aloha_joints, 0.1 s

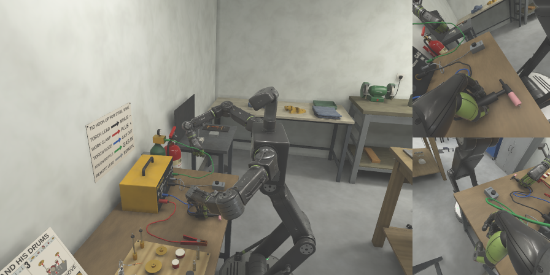R joints 107 48 -124 82 -53 88 94, 416 -321 116, -19 -37 -91, -47 85 -25, 15, tips 17 26 107, 17 69 108, 6 43 74, -10 40 66, -21 39 60. L joints 76 64 -103 114 112 -47 -48, 321 176 19, -21 -2 -98, -8 100 -1, 18, tips 14 -27 125, 21 -60 125, 4 -60 125, -13 -59 122, -28 -64 110. Torso joints 458. Base. Camera 177 1378 947, 11 -92 -38, -99 -13 1
[1.333, 1.118, -1.805, 1.997, 1.948, -0.826, -0.840, 0.19, 0.014, -0.027, 0.125, 0.021, -0.060, 0.125, 0.004, -0.060, 0.125, -0.013, -0.059, 0.122, -0.028, -0.064, 0.110, 1.859, 0.841, -2.167, 1.434, -0.918, 1.542, 1.637, 0.16, 0.017, 0.026, 0.107, 0.017, 0.069, 0.108, 0.006, 0.043, 0.074, -0.010, 0.040, 0.066, -0.021, 0.039, 0.060, 0.458, 0.000, 0.000, 0.000]

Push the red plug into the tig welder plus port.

[1.333, 1.118, -1.805, 1.997, 1.948, -0.826, -0.838, 0.25, 0.014, -0.024, 0.125, 0.021, -0.065, 0.125, 0.004, -0.065, 0.125, -0.013, -0.063, 0.122, -0.028, -0.068, 0.110, 1.859, 0.841, -2.167, 1.433, -0.918, 1.542, 1.636, 0.16, 0.017, 0.025, 0.106, 0.017, 0.069, 0.108, 0.006, 0.043, 0.074, -0.010, 0.040, 0.066, -0.021, 0.039, 0.060, 0.458, 0.000, 0.000, 0.000]
